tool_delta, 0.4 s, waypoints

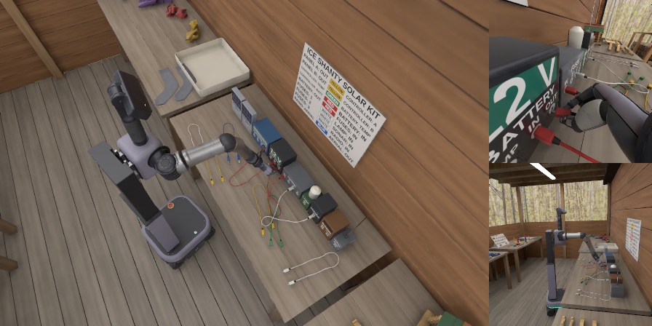R 193 1491 851, 58 75 32, 49 0 -87, 1, tips 9 29 104, 14 49 106, 5 38 53, -8 36 46. Base. Camera 2340, 1 86 52, 100 -1 0

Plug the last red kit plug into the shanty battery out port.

R490500492500500500499t507527488i505472485m500500500r500499501 B500500500
